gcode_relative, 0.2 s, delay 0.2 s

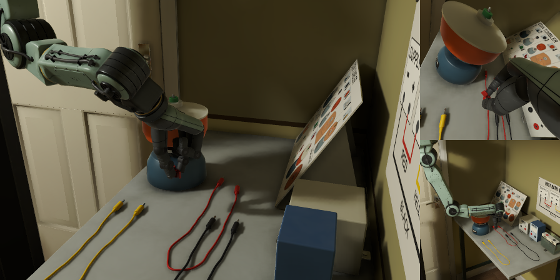R 555 -51 104, 0 0 -100, 39 92 0, 1, tips 19 42 149, 22 71 150, 8 54 76, -14 51 68. Base. Camera 900 -730 485, -34 86 -38, 93 36 -1

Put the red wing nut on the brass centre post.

G91 G1 X-0.8 Y0.4 Z6.2 A0.0 B0.0 C-0.3 S0.0
